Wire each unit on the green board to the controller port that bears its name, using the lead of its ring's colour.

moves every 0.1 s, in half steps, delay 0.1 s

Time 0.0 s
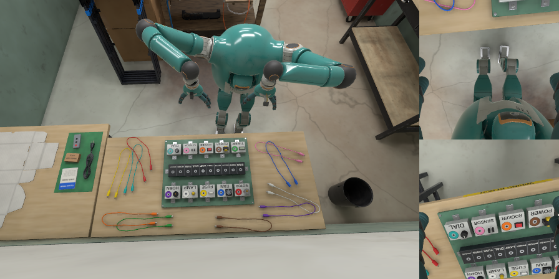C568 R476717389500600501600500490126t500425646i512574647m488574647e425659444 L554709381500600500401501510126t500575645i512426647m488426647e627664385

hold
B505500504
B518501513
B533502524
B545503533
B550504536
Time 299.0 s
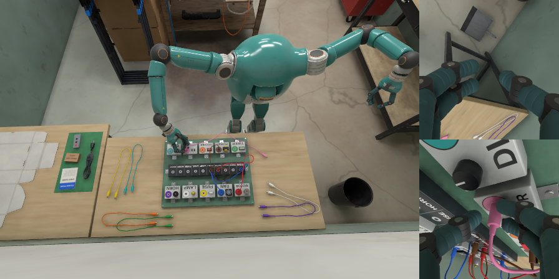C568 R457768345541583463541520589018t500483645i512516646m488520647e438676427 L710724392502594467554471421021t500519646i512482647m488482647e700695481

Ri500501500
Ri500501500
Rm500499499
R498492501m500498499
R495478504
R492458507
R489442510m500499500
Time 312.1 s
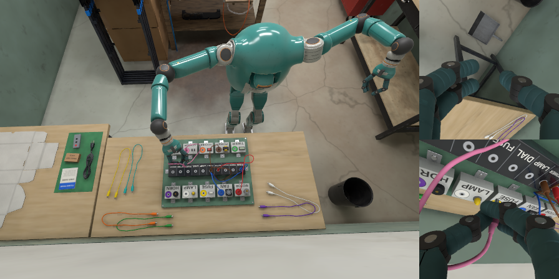C568 R456747317535580450579503561000t500495644i512499644m488515648e439701421 L709725413502594467554471421021t500519646i512482647m488482647e699695501

R423542483489470525500e517530469
R448544490492478520500
R473542494494486515500t500513493i500493496m500482493
R489542497496492508500t500511495i500495497m500484494
R496536499499496504500t500506497i500498499m500488495
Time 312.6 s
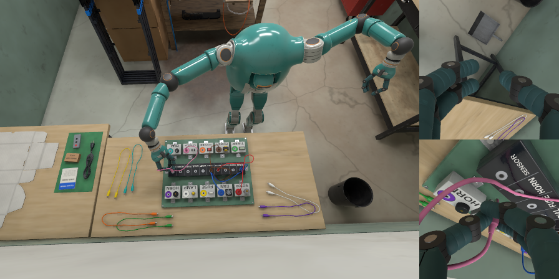C568 R441758314532581451562522576000t500495644i512500644m488515648e443709414 L709724413502594467554471421021t500519646i512482647m488482647e699695501

R499522498
R501508497t500507497
R500500500
hold
R499500503
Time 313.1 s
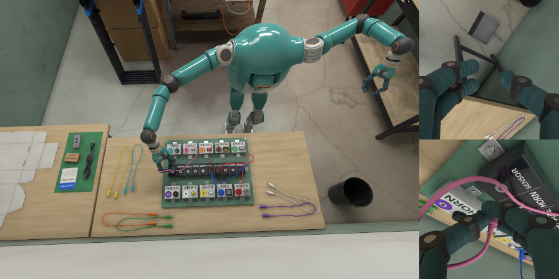C568 R440762313531582451561522576000t500494644i512500645m488515648e443712413 L709724413502594467554471421021t500519646i512482647m488482647e699695501

R497506505501500502500
R497512509503500503500
R497514509503500503500
R499514503
R500512500
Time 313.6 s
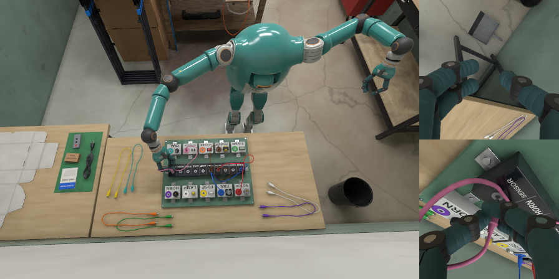C568 R440764315529583453560522577000t500494644i512500645m488515648e442712414 L709724413502594467554471421021t500519646i512482647m488482647e699695501

R500510500
R500506500
Rt500509496i500496498m500487495
Rt500511494i500494497m500485494
Rt500513493i500492496m500483494
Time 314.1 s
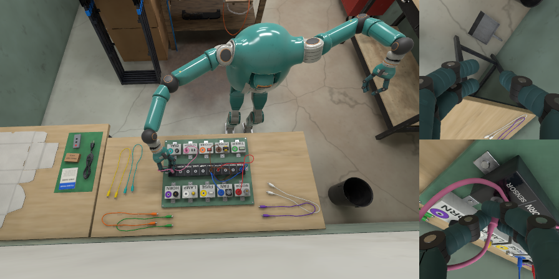C568 R440766315529583452560523576000t500494644i512500645m488515647e442713414 L709724413502594467554471421021t500519646i512482647m488482647e699695501

Rt500516491i500490495m500481492
R500506500501500504500t500518490i500489494m500479491
R500506500504500505500t500519489i500488493m500478490
hold
Ri500489494
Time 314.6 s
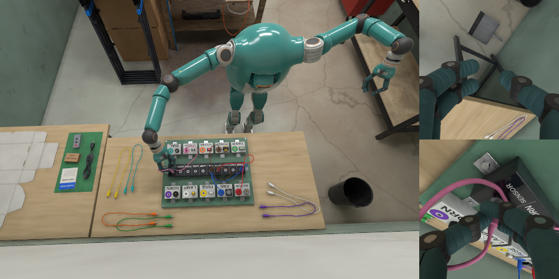C568 R440766315528584453560523577000t500495643i512499644m488515647e443712414 L709724413502594467554471421021t500519646i512482647m488482647e699695501

Rm500478491
hold
R500506500t500522487i500487492m500475489
R500514500t500526483i500483489m500472486
R500522500503500501500t500526482m500471485
R498528501
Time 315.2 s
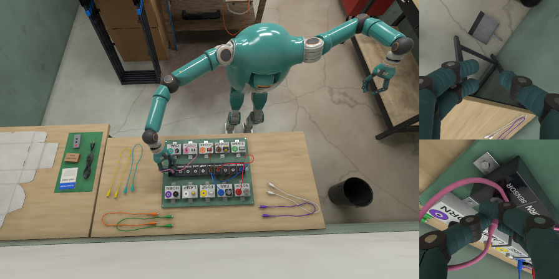C568 R440766315528584453560523577000t500496643i512498643m488515647e443712414 L709724413502594467554471421021t500519646i512482647m488482647e699695501

R498530501m500471486
R498530501
R498526501
R498512501
R498504501
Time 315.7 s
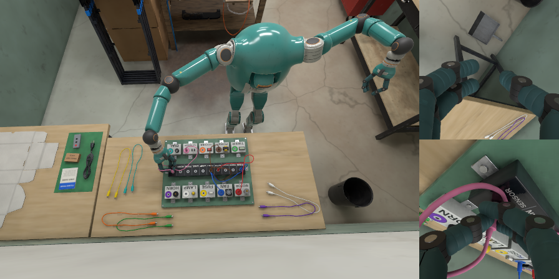C568 R440768315528584453560523577000t500497642i512498643m488513646e443714413 L709725413502594467554471421021t500519646i512482647m488482647e699695501

R499502498
hold
hold
hold
R499500498t500521486i500486491m500475488
Rt500508495i500498498m500486494
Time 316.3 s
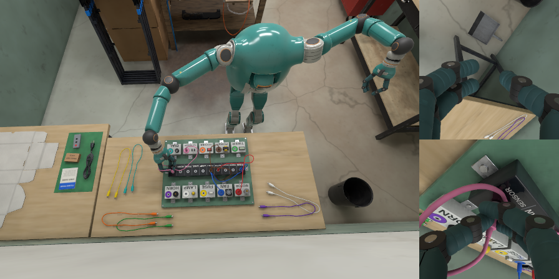C568 R440767315528585454560522577000t500497642i512498643m488513647e443713413 L709724413502594467554471421021t500519646i512482647m488482647e699695501

Rt500492502i500513503m500498499
R498498501t500486503i500517503m500503500
R500486500
R500476500t500490503m500505501
R500482500t500495502m500502501
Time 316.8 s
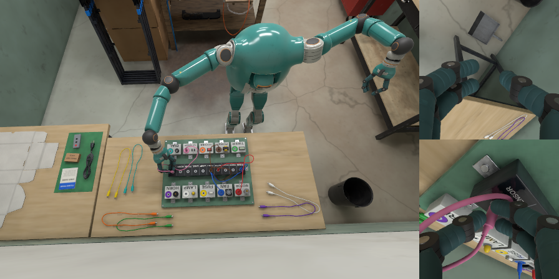C568 R440766315527585454560522577010t500486644i512512646m488514646e443712413 L709724413502594467554471421021t500519646i512482647m488482647e699695501

Rt500496501m500501500
hold
hold
R497498497496496501500t500504499i500498500m500497499
R494498496492492501500t500512495i500493497m500491497
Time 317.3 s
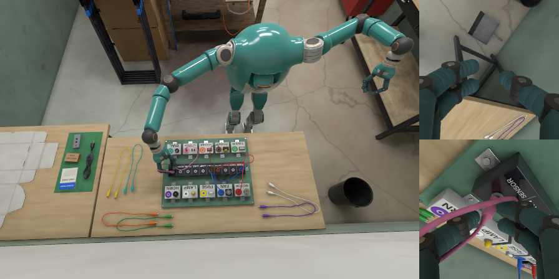C568 R440764315527585454559522577017t500481646i512515646m488516647e443712413 L709724413502594467554471421021t500519646i512482647m488482647e699695501

R494500494487492500500t500519492i500487495m500486495
R496502495489492499500t500518492i500487495m500486495
R497502499494494500500t500509497i500492498m500492498
Rt500501500i500500501m500496499
Rt500495503i500505503m500500501
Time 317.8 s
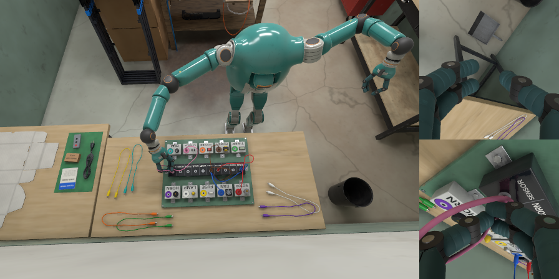C568 R439764313531581449554529579000t500496641i512505643m488509645e443713414 L709724413502594467554471421021t500519646i512482647m488482647e699695501

Rt500493504i500506503m500501501
Rt500498502i500502501m500499500
hold
Ri500498499m500498500
Rt500502499
Rt500503499i500498500m500497500
Rt500504498i500497499m500497499
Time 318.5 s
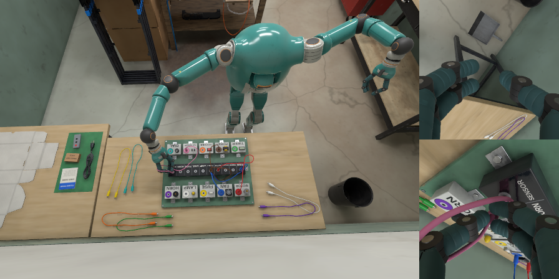C568 R439764314530581449554529579000t500492644i512508645m488508645e443713414 L709724413502594467554471421021t500519646i512482647m488482647e699695501

Rt500505498m500496498
R503508501t500505498i500497499m500495498
R505516503t500506498i500497499m500494498e497498505
R507522502t500506497i500497499
R505526503t500507497i500497499m500495499
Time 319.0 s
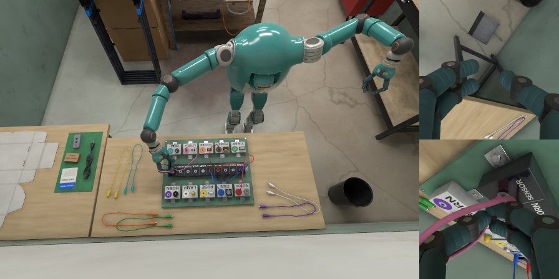C568 R439764314531580449555529579000t500493644i512505644m488507645e442713415 L709724413502594467554471421021t500519646i512482647m488482647e699695501

R503528503t500508496i500497499m500494498
R499528504t500509496i500496499
R497528505t500510495m500495498
R497526505t500511495i500496498m500495498
R497516505
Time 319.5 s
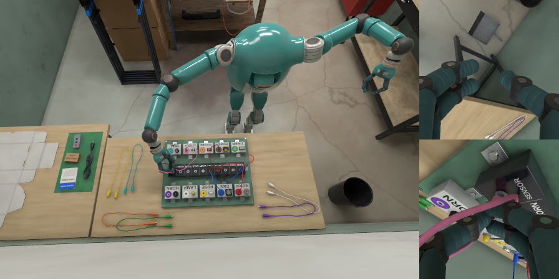C568 R440765314531579448555530578000t500493643i512503644m488504644e442713415 L709725413502594467554471421021t500519646i512482647m488482647e699695501

R497506505t500512495i500495498m500494498
R497504503t500506497i500500499m500498500
Rt500495501i500509502m500507502
Rt500487502i500514503m500512502
Rt500486503i500513503m500514503
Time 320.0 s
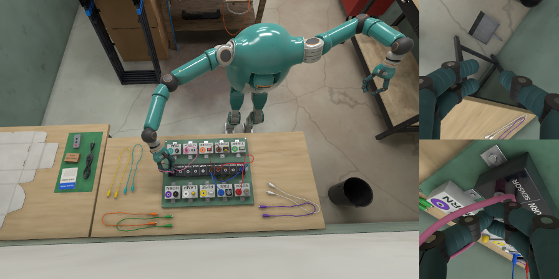C568 R440764314531580449555529579000t500494643i512504644m488504644e442713416 L709724413502594467554471421021t500519646i512482647m488482647e699695501

Rt500487503m500516504
Rt500491501m500517504
Rm500509502
R502498499t500500499m500501500
Ri500499499
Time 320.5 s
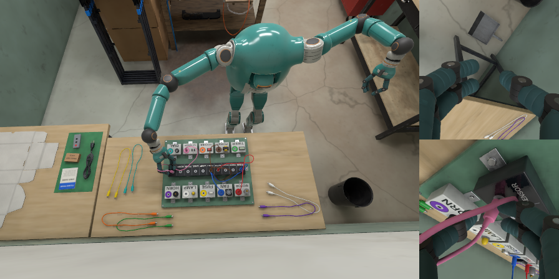C568 R440765314530581450554529579024t500478646i512517647m488521647e442713416 L709724413502594467554471421021t500519646i512482647m488482647e699695501

Rt500509497i500494498m500493498
Rt500515495i500489496m500489496
Rt500517493i500488495m500486495
Rt500511496i500491497m500491497
Rt500489505i500510504m500507503
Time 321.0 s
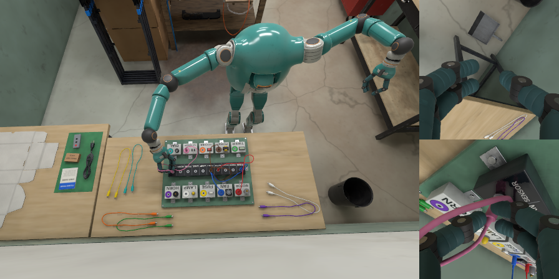C568 R440765314530581449554529579001t500491641i512508643m488511644e442713416 L709724413502594467554471421021t500519646i512482647m488482647e699695501

Rt500485506m500508503
Rt500484506m500509504
Ri500505501m500503501
hold
Rt500501500i500499500m500497499
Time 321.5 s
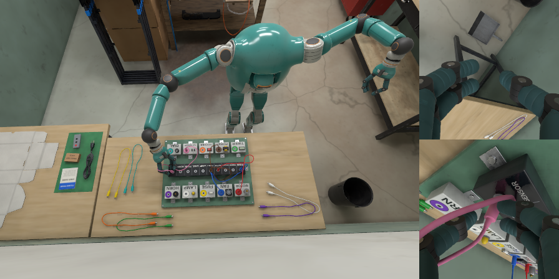C568 R440765314530581450554529579023t500477647i512517647m488519647e442713416 L709724413502594467554471421021t500519646i512482647m488482647e699695501

R500496500t500509497i500496499m500495498
R499490498t500518493i500490496m500490496
R499490498t500523490i500485494m500485494
Rt500519491i500486494m500486495
Ri500490496m500490496
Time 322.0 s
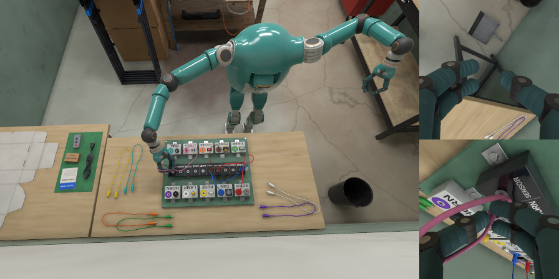C568 R440764314530581449554529579000t500492642i512509644m488510644e442712415 L709724413502594467554471421021t500519646i512482647m488482647e699695501

Rt500510495i500494498m500490496
Rm500489497
Rt500510495
Rt500511495i500495498m500489496
R500504500t500518490i500489495m500483492
R501512502t500513494i500493498m500487495
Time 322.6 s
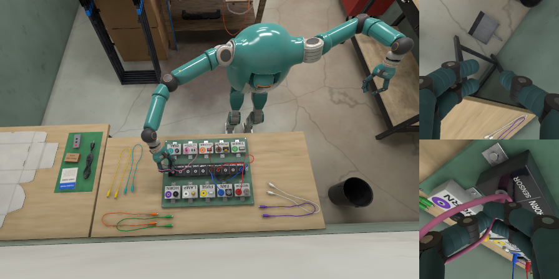C568 R440764314530581449554529579000t500494641i512502642m488508644e442712415 L709724413502594467554471421021t500519646i512482647m488482647e699695501

R503518501
R503524503t500515491i500491496m500485493
R503530501t500519489i500489494m500483492
R504534501t500521487i500487493m500481491
R504534501
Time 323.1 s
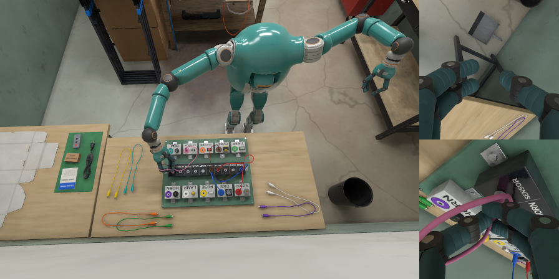C568 R440764314531580448555530578000t500495641i512501642m488507644e442713416 L709724413502594467554471421021t500519646i512482647m488482647e699695501

R499534504
hold
hold
R499516503
R499502503
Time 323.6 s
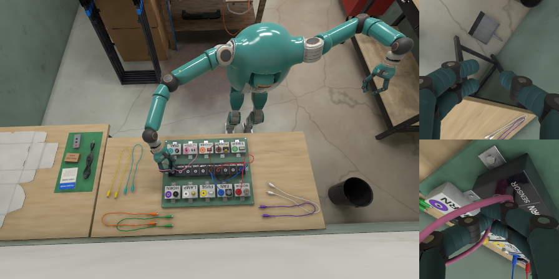C568 R440766314531580448555530578000t500495641i512500642m488506644e442714416 L709725413502594467554471421021t500519646i512482647m488482647e699695501

R500498500t500517490i500492495m500485493
Rt500505497i500503500m500496498
Rt500490503i500514504m500507502
Rt500486504i500517504m500510502
R500500500t500484504m500511502
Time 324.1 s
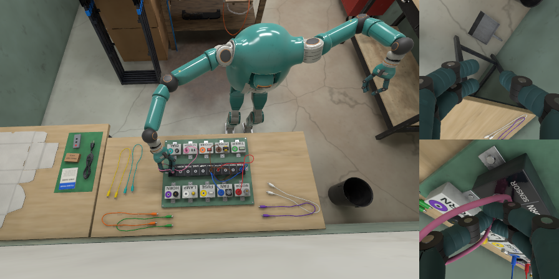C568 R440765314530581449554529579000t500494642i512504643m488508645e442713416 L709724413502594467554471421021t500519646i512482647m488482647e699695501

Rt500487503
Rt500491502i500503501m500503501
hold
Rm500499500
Rt500499500
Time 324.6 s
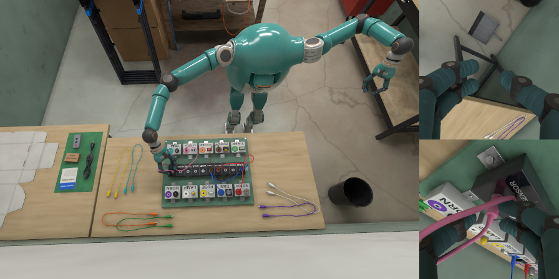C568 R441766314530581450554529579023t500478646i512517647m488518647e442713416 L709724413502594467554471421021t500519646i512482647m488482647e699695501

Rt500500499
Rt500501500
Rt500501500
R496486506t500501500
R490468516t500501499
R485452526
R478438530
R479428539e482450540
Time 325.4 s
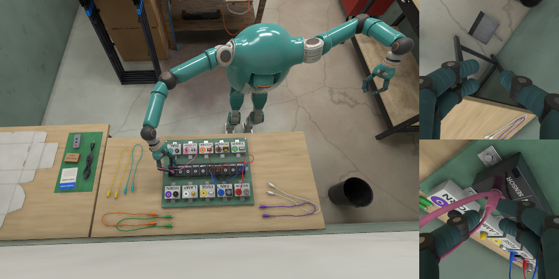C568 R439761317530581450554529579018t500482645i512517647m488518647e440710419 L709724412502594467554471421021t500519646i512482647m488482647e699695501

R483426550e480440549
R488434548
R490446541
R496472527t500501500
R499488509
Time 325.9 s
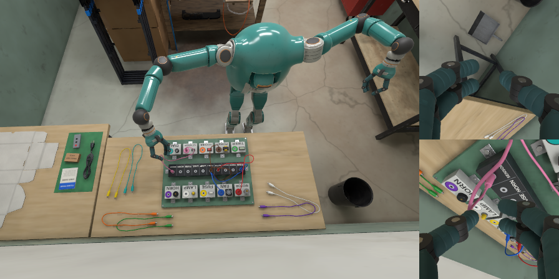C568 R435743329530581449554529579020t500480645i512517647m488518647e435697431 L709724413502594467554471421021t500519646i512482647m488482647e699695501

hold
R500500500
hold
B501499500
B502497500
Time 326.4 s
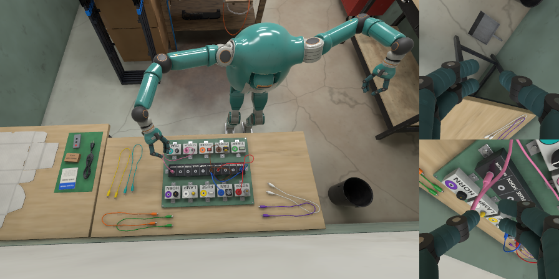C568 R435741330530581450554529579019t500481645i512517647m488518647e435695432 L709724413502594467554471421021t500519646i512482647m488482647e699695501

B503494500
B505491500
B506488500
B508485500
B509483500
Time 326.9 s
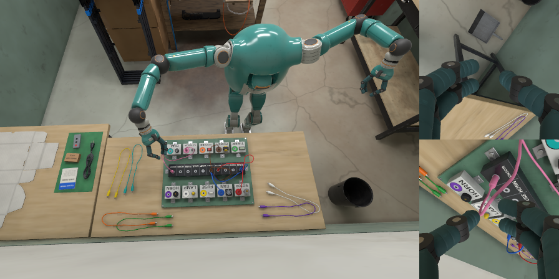C568 R431741328530581450554529579019t500481645i512517647m488518647e431695430 L706724410502594467554471421021t500519646i512482647m488482647e695695499

B510480500
B512478500
B513475500
B514473500
B516471500
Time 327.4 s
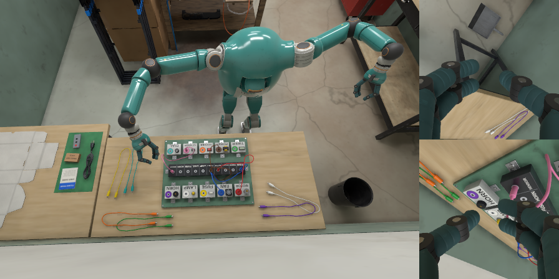C568 R420741321530581450554529579019t500481645i512517647m488518647e420695423 L694724404502594467554471421021t500519646i512482647m488482647e684695493

B517469500
B517467500
B518466500
B519465500
B519463500
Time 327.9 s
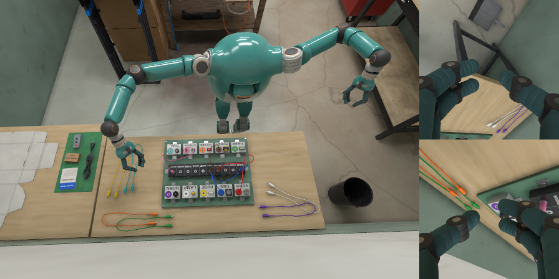C568 R405741312530581450554529579019t500481645i512517647m488518647e403695413 L679724395502594467554471421021t500519646i512482647m488482647e667695483

B520462500
B520462500
B520461500
B521461500
B521461500
